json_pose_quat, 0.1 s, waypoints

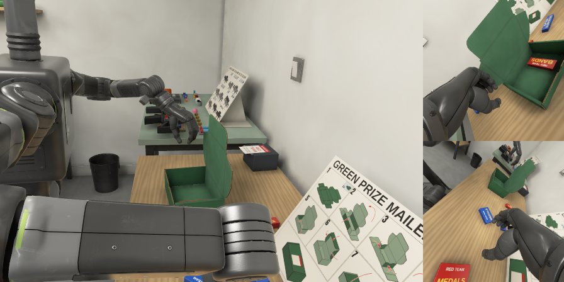R 314 -461 924, 2 4 -100, 25 97 5, 71, tips 15 4 124, 21 90 125, 4 90 125, -13 90 122, -27 91 109. L 429 188 942, 12 -8 -99, -81 57 -15, 22, tips 15 -29 124, 21 -65 125, 4 -65 125, -12 -65 121, -28 -67 109. Base. Camera 175 -806 1325, 32 88 -35, 94 -32 4
{"right": {"position": [0.314, -0.461, 0.924], "rotation": [0.009, 0.126, 0.992, 0.022], "gripper": 0.071, "thumb": [0.015, 0.004, 0.124], "index": [0.021, 0.090, 0.125], "middle": [0.004, 0.090, 0.125], "ring": [-0.013, 0.090, 0.122], "little": [-0.027, 0.091, 0.109]}, "left": {"position": [0.429, 0.188, 0.942], "rotation": [0.036, -0.459, 0.885, -0.064], "gripper": 0.022, "thumb": [0.015, -0.029, 0.124], "index": [0.021, -0.065, 0.125], "middle": [0.004, -0.065, 0.125], "ring": [-0.012, -0.065, 0.121], "little": [-0.028, -0.067, 0.109]}, "base": [0.000, 0.000, 0.000]}

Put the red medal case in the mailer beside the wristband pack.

{"right": {"position": [0.291, -0.517, 0.917], "rotation": [0.004, 0.078, 0.997, 0.010], "gripper": 0.070, "index": [0.021, 0.089, 0.125], "ring": [-0.012, 0.090, 0.122], "little": [-0.028, 0.092, 0.108]}, "left": {"position": [0.430, 0.189, 0.941], "rotation": [0.038, -0.455, 0.888, -0.060], "gripper": 0.023, "thumb": [0.015, -0.028, 0.124], "middle": [0.005, -0.065, 0.125], "little": [-0.028, -0.068, 0.109]}}
